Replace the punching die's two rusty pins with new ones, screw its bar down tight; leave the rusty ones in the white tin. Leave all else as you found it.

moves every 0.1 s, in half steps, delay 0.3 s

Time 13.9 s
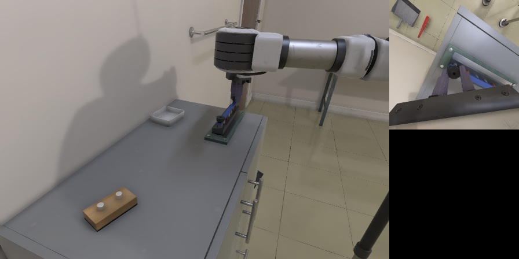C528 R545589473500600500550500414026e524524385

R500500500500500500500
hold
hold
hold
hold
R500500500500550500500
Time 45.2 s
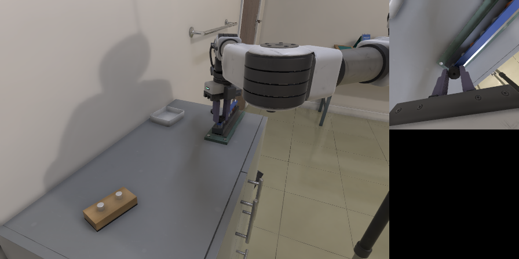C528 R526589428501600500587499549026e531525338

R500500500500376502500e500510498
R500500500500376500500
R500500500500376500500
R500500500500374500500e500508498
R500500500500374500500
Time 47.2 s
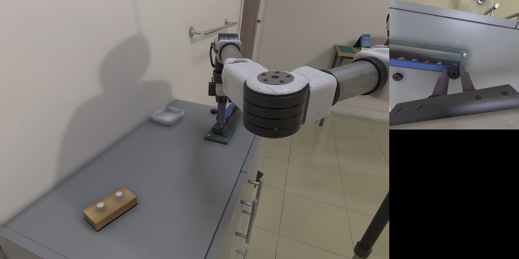C528 R526589428501600500517500402026e532537338

R500500500500384500510
R500500500500424500509
R500500500500470500500
hold
hold
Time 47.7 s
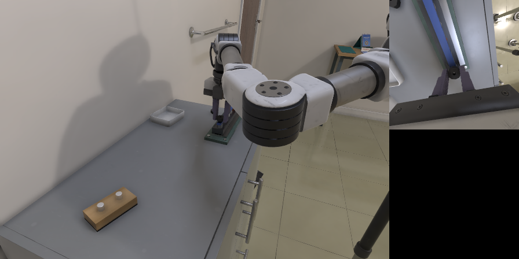C528 R526589428501600500591500458025e532540339

hold
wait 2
R500500500500550500500
R500500500500600500500
R500500500500622500500e498488500
R500500500500624500500
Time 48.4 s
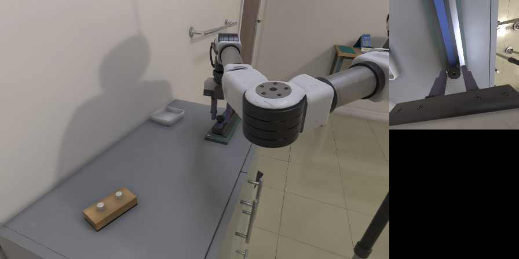C528 R526589428501600500593499463035e532541339

R500500500500624500500
R500500500500624500500
R500500500500626498500
R500500500500626498500
R500500500500624498500
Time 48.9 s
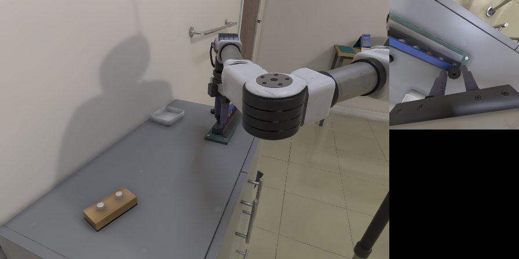C528 R526589428500600500506500400035e532535338

R500500500500624500500e498490498
R500500500502624500500
R500500500502626498500
R500498500500624500500
R500500500500624500500
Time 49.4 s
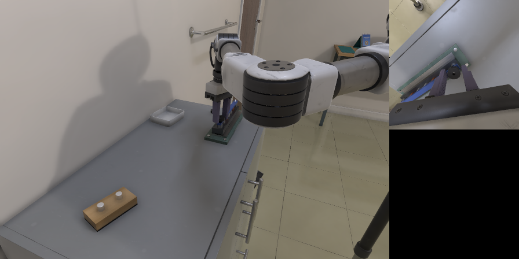C528 R526589428500600500413500451035e531532338

R500500500500624500500
R498500500500624500500
R500500500500626500500e500496500
R502500500500626500500
R500500500500624500500
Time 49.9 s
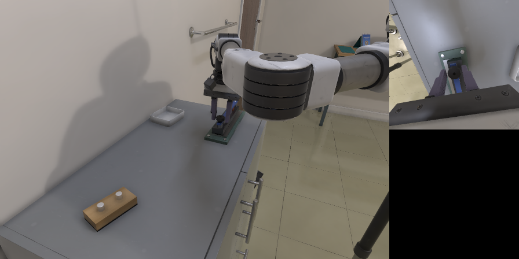C528 R526589428500600500412500548035e531529338

R500500500500624500500
R500500500500624500500
R500500500500626500500e500494502
R500500500498626500500
R500500500498616500466
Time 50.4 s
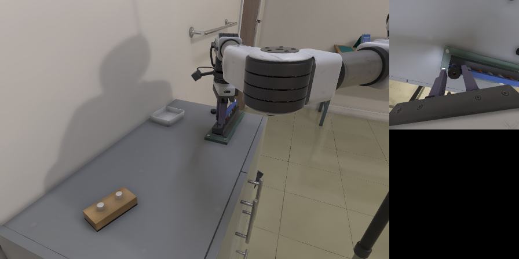C528 R526589428500600501517499599035e531526338

R500500500500574500500
hold
R500500500500506500500
hold
R500500500500500500500
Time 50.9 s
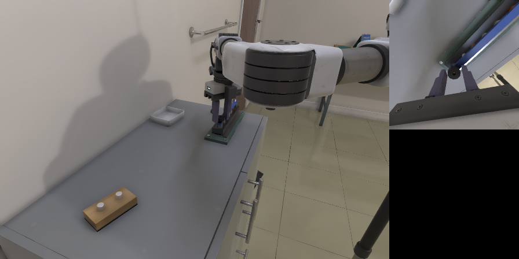C528 R526589428500600500587500549035e531524338

R500500500500490500500
R500500500500450500500e500508498
R500500500500404500500
R500500500500380500500
R500500500500376500500
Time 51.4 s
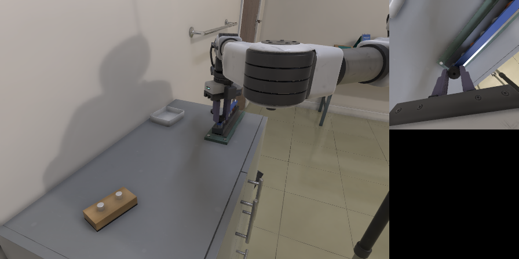C528 R526589428500600500585500553026e531525338

R500500500500376500500e502514500
R500500500500376500500
R500500500500374500500
R500500500500374500500
R500500500500376500500e500512498
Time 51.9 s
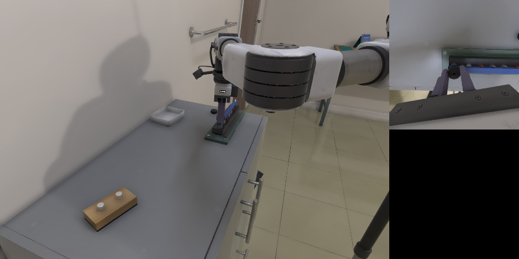C528 R526589428501600500494500600026e531527338

R500500500500376500500
R500500500500374500500e500514500
R500500500500374500500
R500500500498376500500e500512502
R500500500498376500500
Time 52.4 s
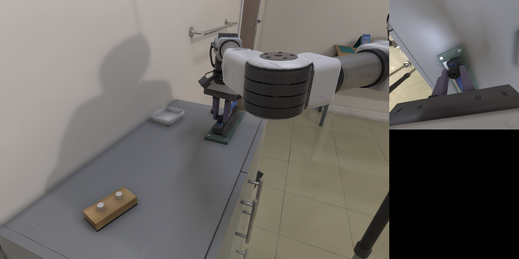C528 R526589428501600500407500538026e531529338

R500500500500376500500e502514500
R500500500500376502500
R500500500500374502500e502518500
R500500500500374500500
R500500500500376500500
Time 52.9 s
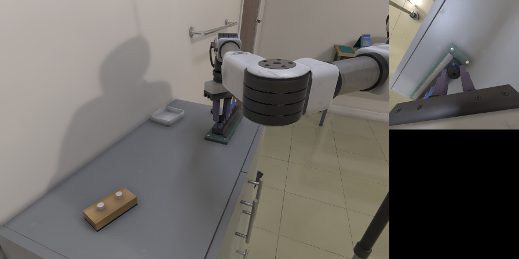C528 R526589428501600500426501433026e531532338

R500500500498376500500e501518504
R500500500498374500500
R500500500500374500500
R500500500500376500500
R500500500498384500510e501520504
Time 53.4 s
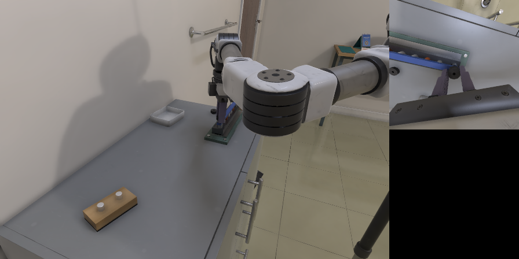C528 R526589428501600500529500404026e532537338

R500500500500424500508
R500500500500470500500
hold
R500500500500510500500
R500500500500550500500
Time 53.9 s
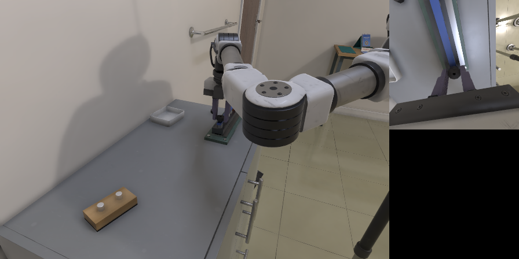C528 R526589428500600501593500463036e532541339

R500500500500596500500
R500500500500620500500
R500500500500624500500
R500500500500624500500
R500500500500624500500e498486498
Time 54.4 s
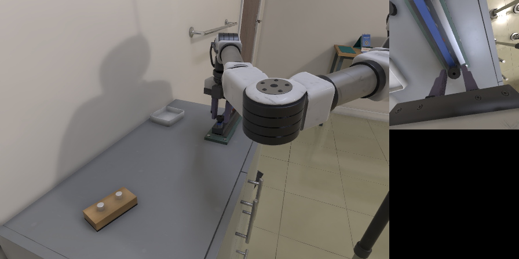C528 R526589428500600500575500434034e532539338

R500500500500624500500
R500500500500626498500
R500500500500626500500
R500500500500624500500e500492500
R502500500500624500500
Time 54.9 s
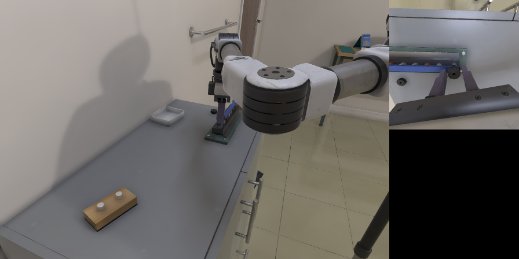C528 R526589428500600500473500404034e531534338

R500500500500624498500
R500500500500624500500
R500500500500624500500
R500500500500626500500e500496502
R500500500500626498500
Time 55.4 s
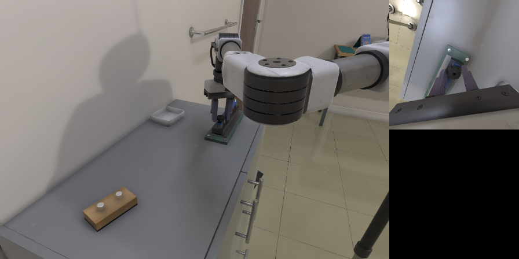C528 R526589428500600500401500483034e531530338

R500500500500624498500
R500500500500624500500
R500500500500624500500
R500500500500626500500e500496502
R500500500500626500500
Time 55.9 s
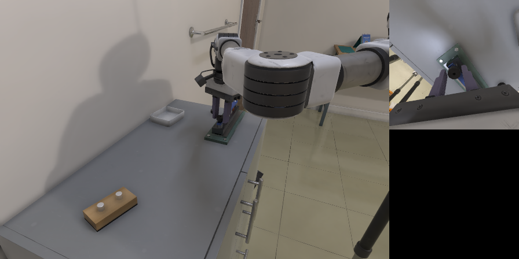C528 R526589428501600500442500581034e531528338

R500500500500624500500
R500500500500624500500
R500500500500616500466e500498502
R500500500500574500500
R500500500500530500500
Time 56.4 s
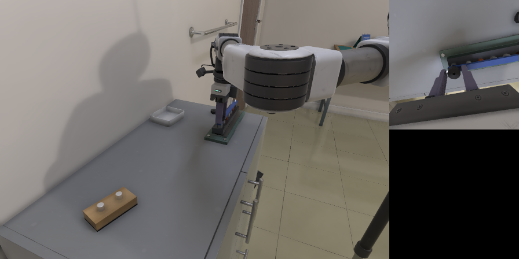C528 R526589428500600500558500582034e531525338

hold
hold
hold
R500498500500450500500
R500498500500400500500
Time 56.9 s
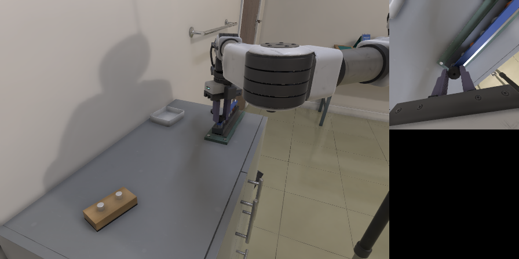C528 R526589428500600500588500548027e531525338

R500498500500376500500
R500498500500376500500e500508500
R500498500500376500500
R500498500500374500500
R500498500500374500500e500510498
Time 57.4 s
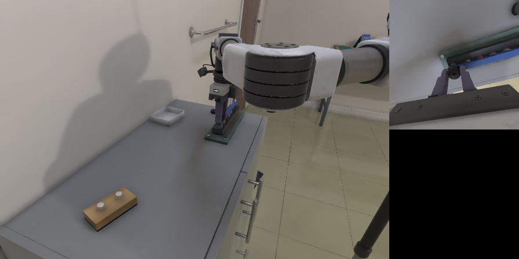C528 R526589428500600500527500596027e531526338

R500498500500376500500
R500498500500376500500e502514500
R500498500500376500500
R500498500500374500500
R500498500500374500500
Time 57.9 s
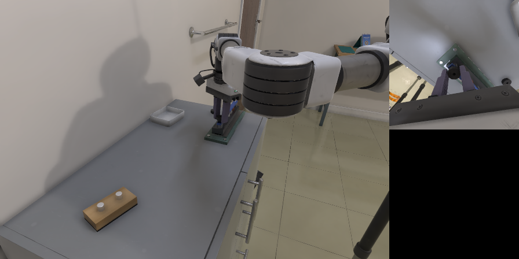C528 R526589428501600500433500574027e531528338

R500498500500376500500e500512498
R500498500500376500500
R500498500498374500500e500514500
R500498500498374500500
R500498500500376500500e502516502
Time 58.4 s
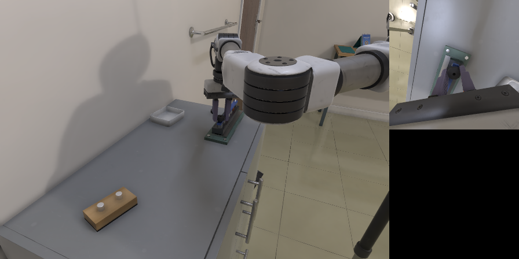C528 R526589428501600501404501472027e531530338

R500498500500376502500
R500498500498376500500
R500498500500374500500e502516502
R500498500500374502500
R500498500498376500500
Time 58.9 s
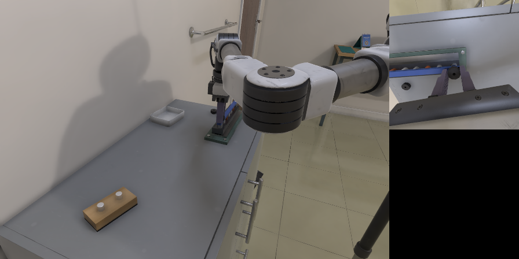C528 R526589428501600500495500400027e532534338

R500498500500376500500e504522503
R500498500500384500510
R500498500500424500507
hold
hold
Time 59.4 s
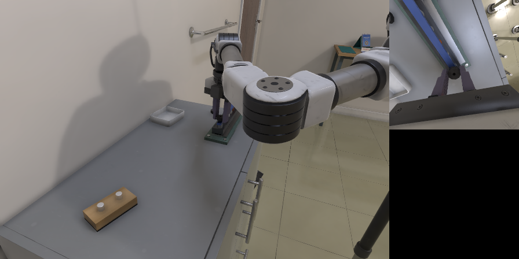C528 R526589428500600500587500451027e532540338

R500500500498508500500
R500500500498550500500
R500500500500596500500
R500500500500620500500
R500500498500624500500
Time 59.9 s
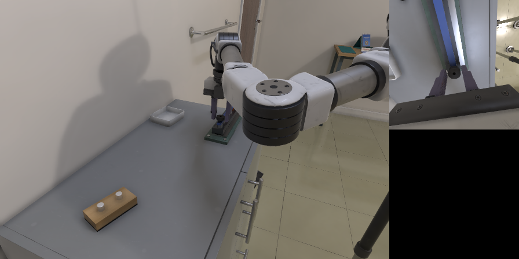C528 R526588428500600500587499450034e532539339

R500502500500624498500e498488498
R500500500500624498500
R500500500500624500500
R500500500502626500500
R500500500500626500500
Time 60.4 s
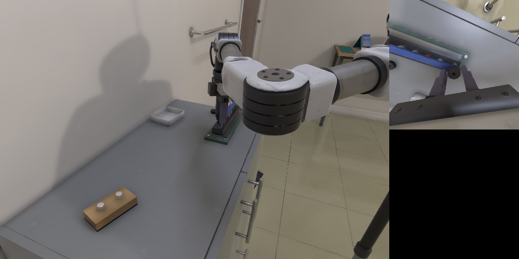C528 R525589428501600500506500400034e532535338

R500500500500624500500e500494502
R500500500500624498500
R500500500500624498500
R500500500500624500500
R500500500500626500500
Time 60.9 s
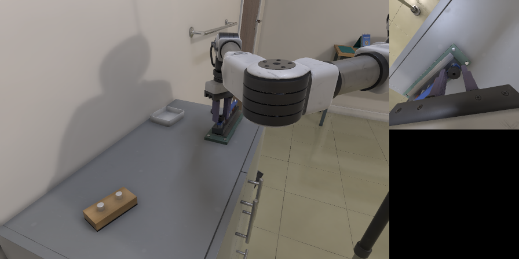C528 R526589428500600500408500462034e531531338

R500500500500626500500
R500500500500624500500e500496502
R500500500500624500500
R500500500500624498500
R500500500500624498500
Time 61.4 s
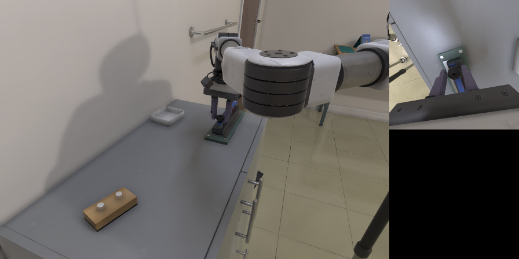C528 R526589428500600500419500558034e531528338

R500500500500624500500
R500500500500626500500e500498502
R500498500500626500500
R500500500500624500500
R500500500500616500466
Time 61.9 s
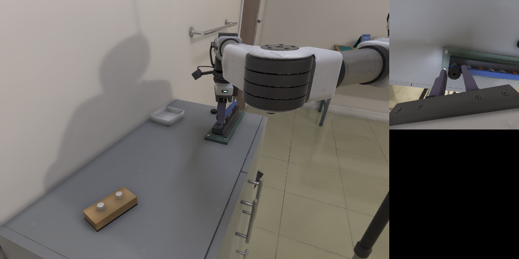C528 R526589428500600500517500599034e531526338

R500500500500576500500
hold
hold
R500500500500492500500
R500498500500450500500
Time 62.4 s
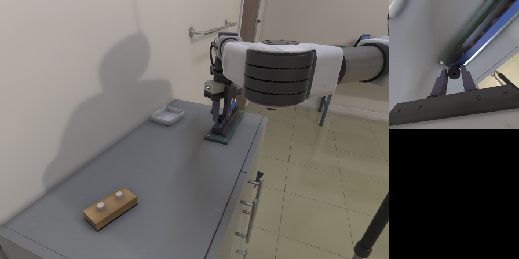C528 R526589428500600500588500548027e531524338

R500496500500404500500e500508498
R500496500500380500500
R500496500500376500500
R500496500500376500500e500504498
R500496500500376500500
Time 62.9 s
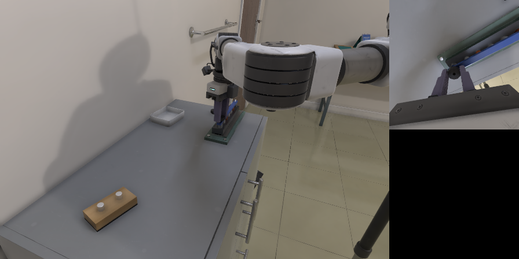C528 R526589428500600500548500588027e531525338

R500496500500374500500e500508498
R500496500500374500500
R500496500500376500500e502510502
R500496500500376500500
R500496500500374500500
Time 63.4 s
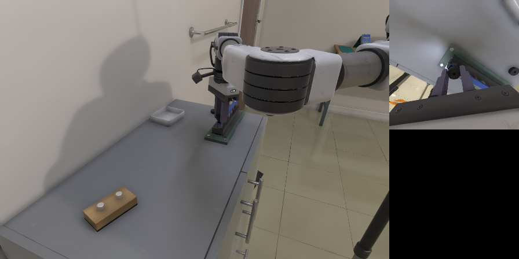C528 R526588428501600500451500587027e531526338

R500496500498374500500e499512504
R500496500500376500500
R500494500500376500500
R500494500500374500500
R500494500500374500500e500510500
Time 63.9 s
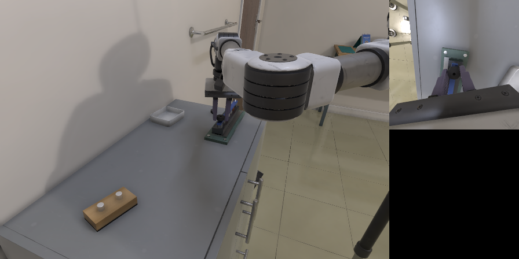C528 R526588428501600500402501483027e531530338

R500494500500376500500
R500494500500376500500e500512500
R500494500500376500500
R500494500500374500500e501514504
R500494500500374500500
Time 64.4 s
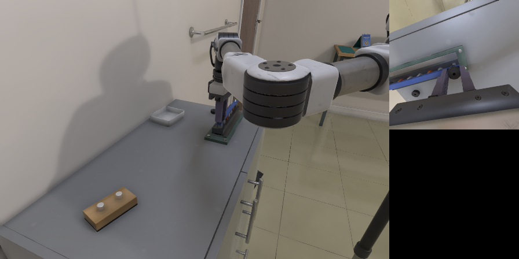C528 R526588428501600500473501404027e531532338

R500494500500376500500
R500494500498376500500e499512504
R500498500498384500500
R500502500498424500500
R500500500500470500500
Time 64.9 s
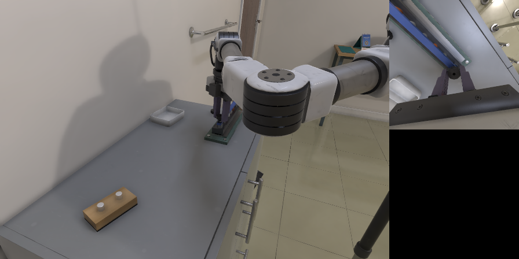C528 R526587428500600501575500434027e532536338

hold
hold
R500486502
R493472505
R471468521
